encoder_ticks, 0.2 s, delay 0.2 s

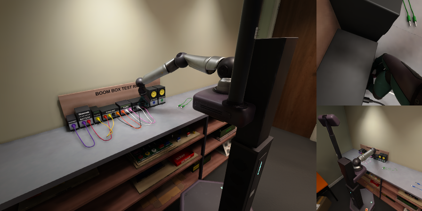R joints 4 86 51 51 105 -65 -28, 707 148 33, 29 41 -87, -17 -87 -46, 0, tips 13 38 104, 18 57 109, 7 46 63, -10 43 55, -22 42 50. Torso joints 805. Base. Camera -309 692 515, 75 -53 -38, -59 -81 -3
2098,3031,2624,2632,3242,1308,1732,0,13,38,104,18,57,109,7,46,63,-10,43,55,-22,42,50,805,0,0,2048

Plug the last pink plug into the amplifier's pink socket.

2123,3011,2610,2703,3204,1363,1734,0,22,63,86,25,30,86,7,46,63,-10,44,55,-22,43,50,805,0,0,2048
